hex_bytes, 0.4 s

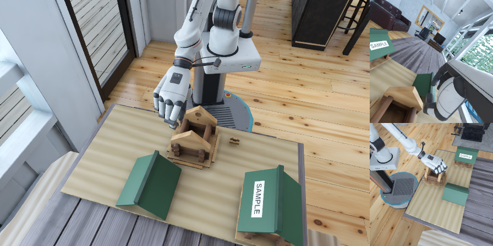R -26 667 546, -7 96 -27, -33 -28 -90, 13, tips 24 42 155, 25 91 156, 9 62 105, -14 57 94, -30 55 85. Base. Camera 872, 0 77 64, 100 0 0

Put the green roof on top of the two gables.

7839C388F74B72F47EE82800800800800800800800800800800800800800800800800800800
